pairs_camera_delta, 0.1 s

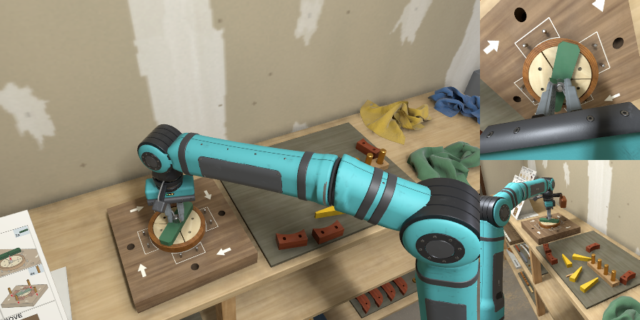R -163 142 973, 1 74 67, -99 10 -9, 17. Camera 1710, -1 -75 -67

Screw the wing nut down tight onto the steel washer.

position x=+1 y=+0 z=+0 rotation rx=+0.0 ry=+0.8 rz=+0.6 grip=+39
